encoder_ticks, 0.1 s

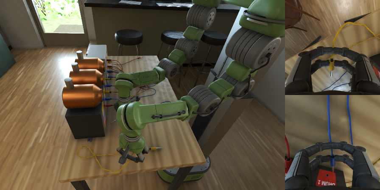R joints -34 21 23 58 135 127 55, 515 91 27, 3 1 -100, -40 92 0, 0, tips 19 -6 129, 18 3 129, -18 11 129, -18 -12 129. L joints 20 -13 79 39 129 137 -100, 487 337 93, -2 -3 -100, 87 -49 0, 0, tips 18 6 130, 18 -5 130, -18 -13 128, -18 10 128. Torso joints 708. Base. Camera 519 620 672, -14 -74 -66, -99 13 6
1663,2292,2315,2712,3581,3488,2679,0,19,-6,129,18,3,129,-18,11,129,-18,-12,129,2271,1902,2952,2497,3517,3612,906,0,18,6,130,18,-5,130,-18,-13,128,-18,10,128,708,0,0,2048

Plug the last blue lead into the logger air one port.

1690,2238,2424,2742,3480,3638,2576,1,19,13,113,18,-25,104,-18,-19,105,-18,17,106,2270,1901,2952,2497,3517,3612,906,0,18,-13,113,18,25,103,-18,16,107,-18,-19,105,708,0,0,2048
